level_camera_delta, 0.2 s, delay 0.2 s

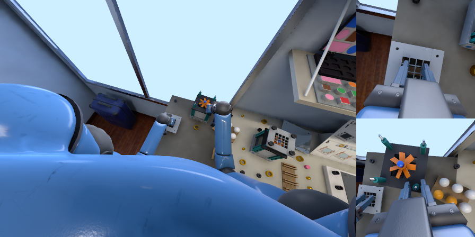R 219 684 410, 2 87 50, 100 0 -6, 29. L -58 830 400, 14 90 41, 95 0 -32, 39. Base. Camera 871, 0 89 45, 100 0 0

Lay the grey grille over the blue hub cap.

R514443503497500500512 L516426525500501500490 B500500500
